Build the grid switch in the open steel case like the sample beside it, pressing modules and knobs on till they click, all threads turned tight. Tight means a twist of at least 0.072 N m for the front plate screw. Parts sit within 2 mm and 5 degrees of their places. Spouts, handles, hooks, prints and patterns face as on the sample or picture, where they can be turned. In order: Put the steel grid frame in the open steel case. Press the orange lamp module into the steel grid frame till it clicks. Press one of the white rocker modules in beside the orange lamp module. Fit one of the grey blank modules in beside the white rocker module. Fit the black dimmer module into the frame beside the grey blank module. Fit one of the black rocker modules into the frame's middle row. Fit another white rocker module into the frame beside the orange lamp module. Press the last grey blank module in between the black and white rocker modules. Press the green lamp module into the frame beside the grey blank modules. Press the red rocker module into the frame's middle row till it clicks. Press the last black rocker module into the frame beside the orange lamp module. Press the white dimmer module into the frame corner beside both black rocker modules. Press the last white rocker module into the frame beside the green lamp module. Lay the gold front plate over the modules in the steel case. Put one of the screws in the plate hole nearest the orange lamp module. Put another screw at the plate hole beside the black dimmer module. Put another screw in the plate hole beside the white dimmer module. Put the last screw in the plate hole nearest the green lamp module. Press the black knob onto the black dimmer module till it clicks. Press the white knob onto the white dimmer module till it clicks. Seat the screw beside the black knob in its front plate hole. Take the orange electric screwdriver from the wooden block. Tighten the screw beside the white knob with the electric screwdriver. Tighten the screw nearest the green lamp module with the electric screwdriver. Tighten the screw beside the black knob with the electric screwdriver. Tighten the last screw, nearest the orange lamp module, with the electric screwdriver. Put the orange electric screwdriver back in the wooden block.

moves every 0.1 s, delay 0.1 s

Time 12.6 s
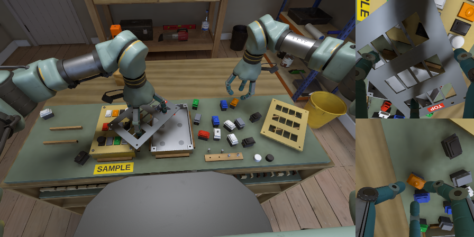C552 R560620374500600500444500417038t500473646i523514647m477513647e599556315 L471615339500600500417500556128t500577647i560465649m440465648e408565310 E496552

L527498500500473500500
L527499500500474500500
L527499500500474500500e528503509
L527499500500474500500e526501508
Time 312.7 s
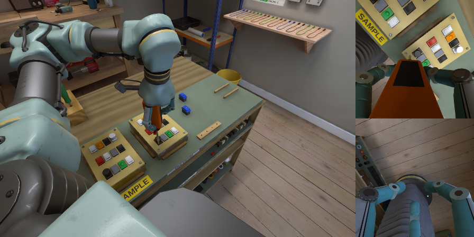C546 R628609265500600500486500401038t500473646i523514646m477513647e637547195 L480591340489599508445488583032t500520642i526475645m489512636e415542342 E536546

L452497552498511501500
L450498554499512501500
L451498554499512501500
L452498551499512501500
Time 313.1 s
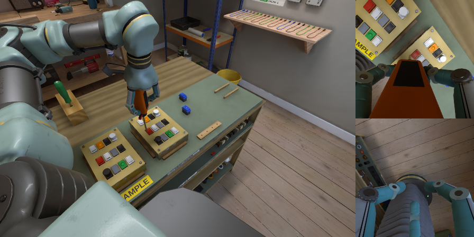C546 R628609265500600500486500401038t500473646i523514646m477513647e637547195 L468591353490599507453489588032t500520642i526475645m489512636e406543336 E536546

L456499547499511501500
L466504535i466528480m518493491
L478509523500505501500
L489509512
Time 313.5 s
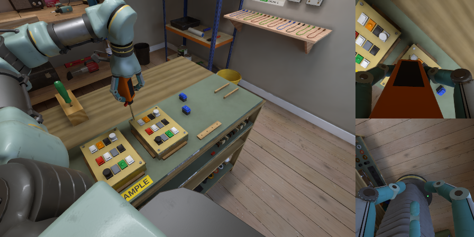C546 R628609265500600500486500401038t500473646i523514646m477513647e637547195 L453592369490599506464491593032t500520642i526475645m488512636e398546331 E536546

hold
hold
hold
hold
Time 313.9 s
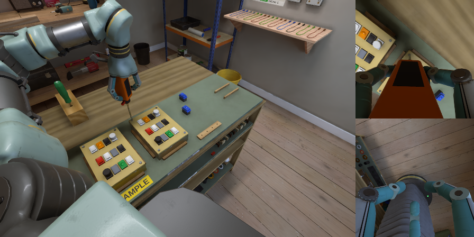C546 R628609265500600500486500401038t500473646i523514646m477513647e637547195 L451594371490599506466490594032t500520642i525474645m488512636e398546331 E536546

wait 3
L501497498
hold
hold
L501497497
L501498496
L501498496
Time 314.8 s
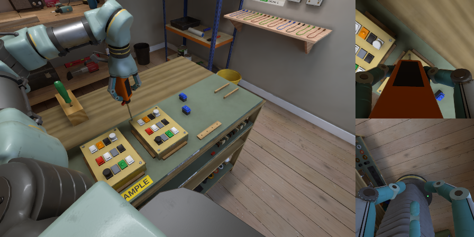C546 R628609265500600500486500401038t500473646i523514646m477513647e637547195 L452594371490599506466490593032t500520642i525474645m488512636e398546331 E536546

L501499496
L501500497
L500502498
L500505499
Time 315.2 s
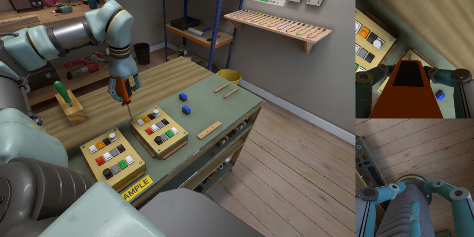C546 R628609265500600500486500401038t500473646i523514646m477513647e637547195 L452595370490599506466490593032t500520642i525474645m488512636e398546331 E536546

L500507499
L500508499
L500510499
L499511500
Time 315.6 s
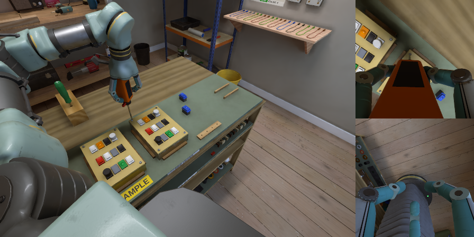C546 R628609265500600500486500401038t500473646i523514646m477513647e637547195 L452595371489599507466490593032t500520642i526475645m489512636e398547332 E536546

Li467529480m517491493
L498510501500501499500
L498510500
hold
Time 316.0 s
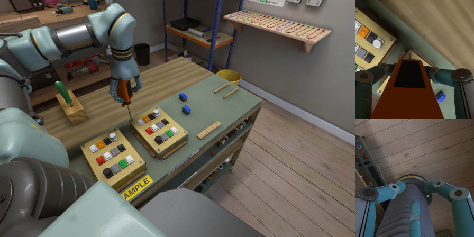C546 R628609265500600500486500401038t500473646i523514646m477513647e637547196 L453596371488599507466489593033t500521642i527476645m489513636e399547333 E536546

hold
hold
L497510501
hold
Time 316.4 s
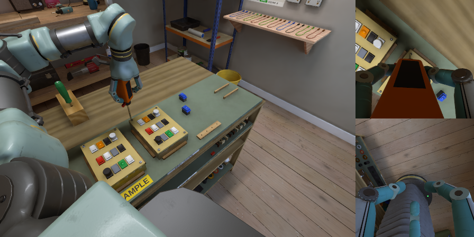C546 R628609265500600500486500401038t500473646i523514646m477513647e637547196 L452596371489599507466490594033t500521641i527477645m489513636e399547333 E536546

hold
hold
L497510501
hold
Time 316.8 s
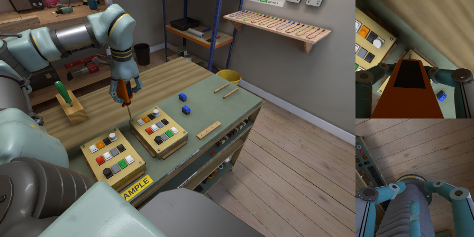C546 R628609265500600500486500401038t500473646i523514646m477513647e637547196 L452596371489599507466490594033t500521641i527477645m489513635e399547333 E536546

L497510499
hold
hold
hold
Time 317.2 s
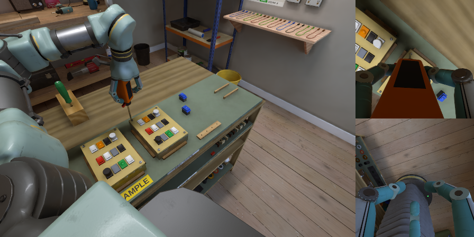C546 R628609265500600500486500401038t500473646i523514646m477513647e637547196 L452596371489599507466490594033t500521641i527477645m489513635e398547333 E536546

hold
hold
L497510501
hold
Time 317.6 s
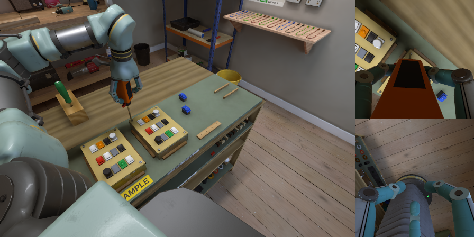C546 R628609265500600500486500401038t500473646i523514646m477513647e637547196 L452596371489599507466490594033t500521642i527477645m489513635e398547332 E536546

hold
hold
hold
L496510500
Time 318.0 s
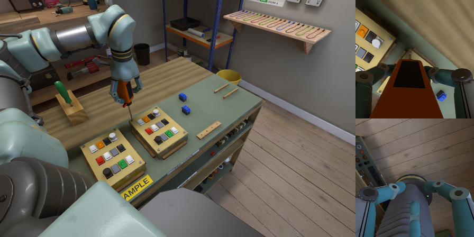C546 R628609265500600500486500401038t500473646i523514646m477513647e637547196 L453596371489599507466490594033t500520641i526476645m489513635e398547332 E536546

hold
hold
hold
hold
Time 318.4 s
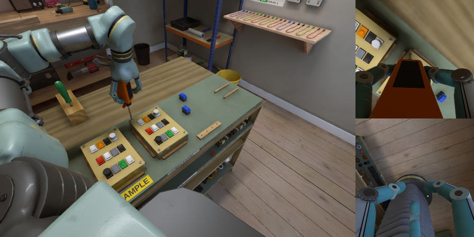C546 R628609265500600500486500401038t500473646i523514646m477513647e637547196 L452597371489599507466490593033t500520641i526475645m489513635e398547332 E536546

hold
hold
hold
L499502500499501499500
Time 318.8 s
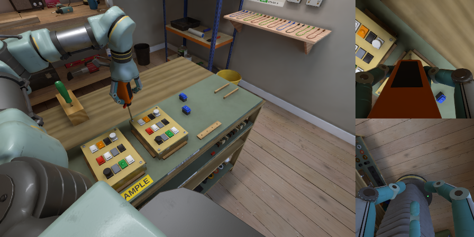C546 R628609265500600500486500401038t500473646i523514646m477513647e637547196 L452597371489599507464490593033t500520641i525474644m489514635e398547332 E536546

L499497500499499499500
L499496500500495499500
L499495501500492499500
L499495500500490498500
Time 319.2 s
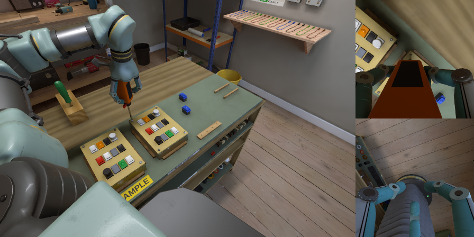C546 R628609265500600500486500401038t500473646i523514646m477513647e637547195 L452597370488599506461490592033t500520642i525475645m489514635e398547331 E536546

L499495500500488499500
L500494499501489499500
L500494499501490499500
L500495499501493499500
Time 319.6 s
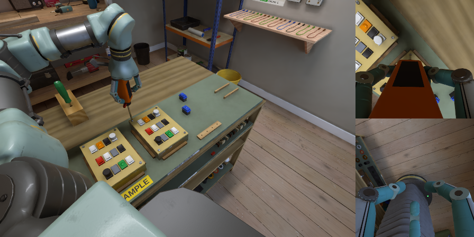C546 R628609265500600500486500401038t500473646i523514646m477513647e637547195 L452596371488599504451490587033t500520642i525475645m488513635e399547331 E536546

hold
L499497499500498500500
hold
hold
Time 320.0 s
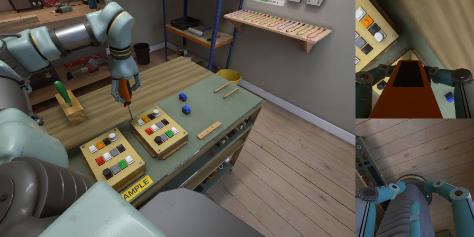C546 R628609265500600500486500401038t500473646i523514646m477513647e637547195 L451596371489599504447490584033t500520642i525475645m488513635e399547331 E536546

hold
L500499498
L500500497
L500503497
L500505498i468528480m518491493
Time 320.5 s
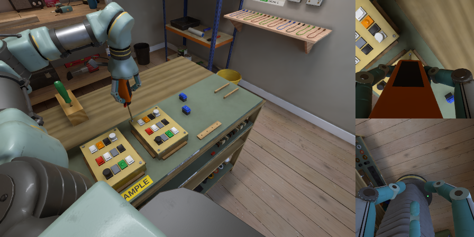C546 R628609265500600500486500401038t500473646i523514646m477513647e637547195 L451596371489599504447490584033t500520642i525475645m488513635e398547331 E536546

L500506498
L500507499
L500507499
hold
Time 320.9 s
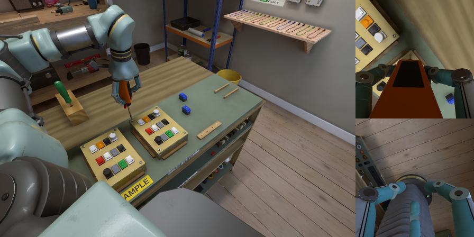C546 R628609265500600500486500401038t500473646i523514646m477513647e637547195 L452597371488599505447490584033t500520642i525475645m489514635e399547332 E536546

L499507499
hold
hold
Li468529480m517489494
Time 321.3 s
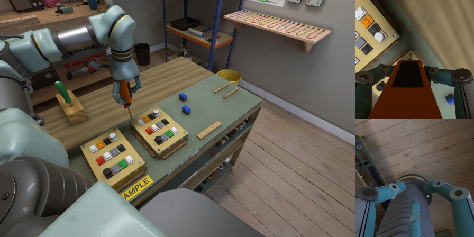C546 R628609265500600500486500401038t500473646i523514646m477513647e637547196 L452597371488599504446490583033t500520642i525475644m489514635e399547332 E536546

hold
hold
L499507500
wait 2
L499508500
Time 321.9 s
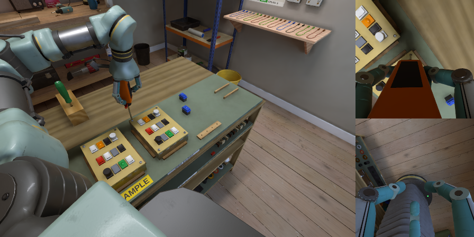C546 R628609265500600500486500401038t500473646i523514646m477513647e637547196 L452597371487599504445490583033t500520642i524475644m489515635e399547333 E536546

hold
L499507500
L499502499
L498497499
L498495499500502498500
L499494500500500498500
L499494499500499498500
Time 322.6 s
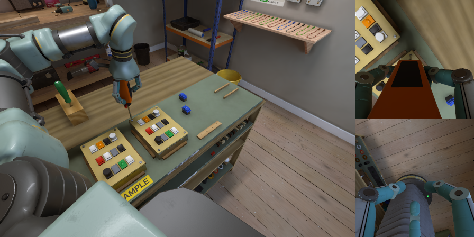C546 R628609265500600500486500401038t500473646i523514646m477513647e637547195 L451597370487599504445490583033t500520642i524474645m489514635e399547332 E536546

L500494499500497498500
L500494499500495499500
L500494499500493499500e502495501
Lm518490493
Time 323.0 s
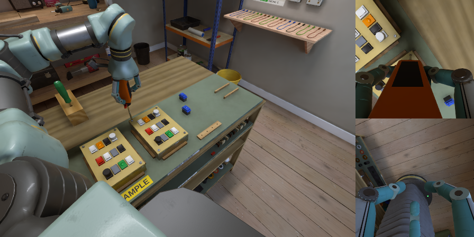C546 R628609265500600500486500401038t500473646i523514646m477513647e637547194 L451597370488599503442490581033t500520642i524474645m488514635e399547331 E536546

hold
hold
hold
hold
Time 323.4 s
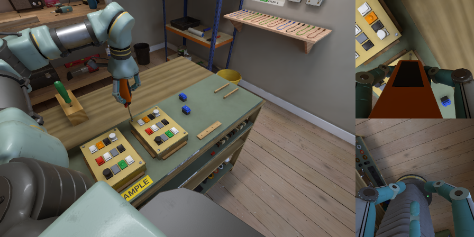C546 R628609265500600500486500401038t500473646i523514646m477513647e637547195 L451596371488599503439491578033t500520642i524475645m488514635e399546332 E536546

hold
hold
L496487501500501500500
L488478506501503500500
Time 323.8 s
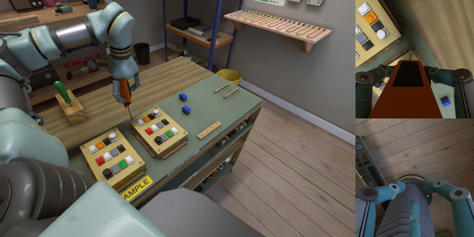C546 R628609265500600500486500401038t500473646i523514646m477513647e637547195 L451596371488599503439491579033t500520642i524475645m488514635e399546331 E536546

L472477516501506501500
L456484525501510501500
L444493533501513502500
L438497536501515502500
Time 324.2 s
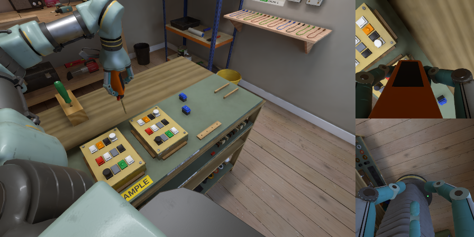C546 R628609265500600500486500401038t500473646i523514646m477513647e637547195 L441591377488599504446490583033t500520642i524475645m488514635e395546329 E536546

L436498538502515502500
L436497537502515502500
L436497537502516503500
L436497537502516503500
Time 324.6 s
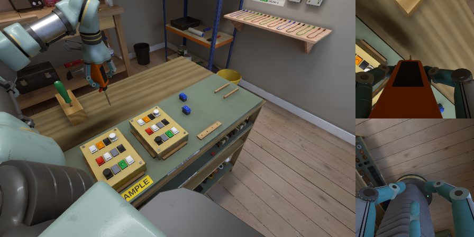C546 R628609265500600500486500401038t500473646i523514646m477513647e637547195 L421591389488599508459488591033t500520642i524475645m488514635e392548326 E536546

L436497537502516503500
L436497537502515502500
L435497535502515502500i468528480m517491493
L434497531502515502500
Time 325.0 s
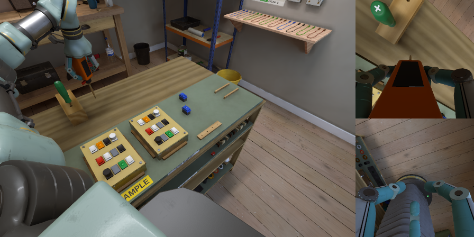C546 R628609265500600500486500401038t500473646i523514646m477513647e637547195 L402591400488599511475487596033t500520642i524474645m488514635e394547327 E536546

L434497521502512502500
L435497512
L436497502
L439497496
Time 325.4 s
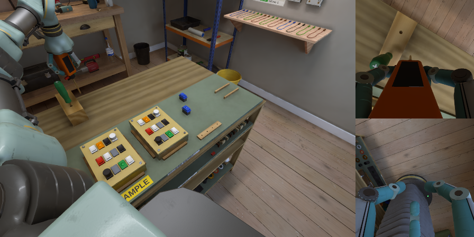C546 R628609264500600500486500401038t500473646i523514646m477513647e637547194 L382591406488598513485485598033t500520642i524474645m488514635e397545329 E536546

L450502493
L463507493
L479507495
hold
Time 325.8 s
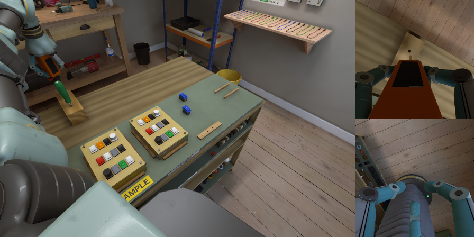C546 R628609265500600500486500401038t500473646i523514646m477513647e637547194 L368593404488598513485485598033t500520642i524474645m488514635e398545331 E536546

hold
hold
L501497498
L501497498500500501500
hold
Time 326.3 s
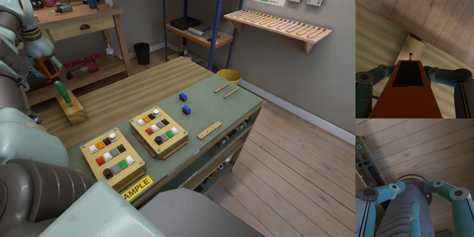C546 R628609265500600500486500401038t500473646i523514646m477513647e637547194 L367594405488598514485485598033t500520642i524474645m488514635e399545331 E536546

hold
L501502498
L501507499
L501511499
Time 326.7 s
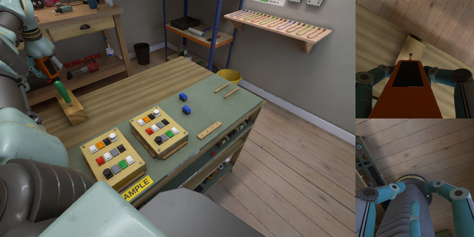C546 R628609265500600500486500401038t500473646i523514646m477513647e637547194 L367594405487598513485485598033t500520642i524474645m488514635e399545331 E536546

L500511499t500489494m518492492
L500508498
L500503498
hold
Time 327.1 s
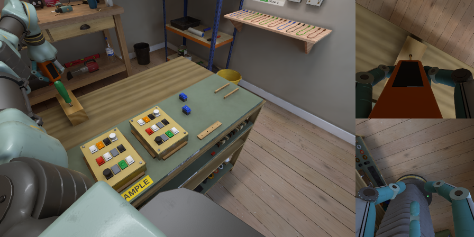C546 R628609265500600500486500401038t500473646i523514646m477513647e637547194 L367598405487598513485485598033t500520642i524474645m488514635e398547331 E536546

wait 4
L501496497
hold
hold
L501497497
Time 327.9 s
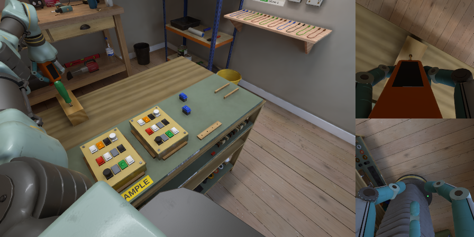C546 R628609265500600500486500401038t500473646i523514646m477513647e637547194 L367598405487598513485485598033t500520642i524474645m488514635e398547330 E536546

hold
hold
hold
L500498500501500501500t500493497i472525485m513490497
L499500502502500501500t500496498i475523488m510489499
